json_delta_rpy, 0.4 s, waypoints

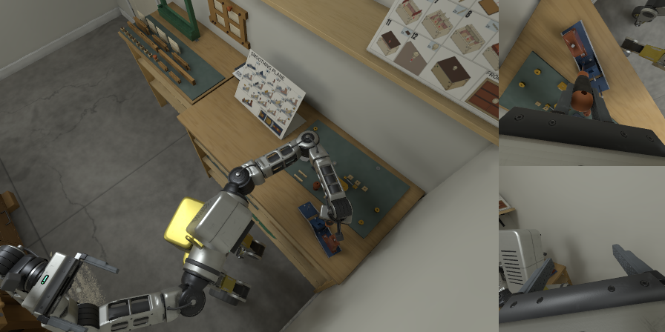R -40 -273 683, 97 6 -24, 8 -99 7, 110. L 417 245 186, -1 12 -99, -99 -14 0, 31. Base. Camera 314 -164 1321, -23 41 -88, 93 37 -7

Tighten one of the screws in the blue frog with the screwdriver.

{"right": {"position": {"x": 0.9, "y": 0.4, "z": 0.2}}, "left": {"position": {"x": 0.7, "y": -0.7, "z": -4.0}, "rotation": {"roll": -0.9, "pitch": -0.1, "yaw": -53.2}, "grip": 0.00}}
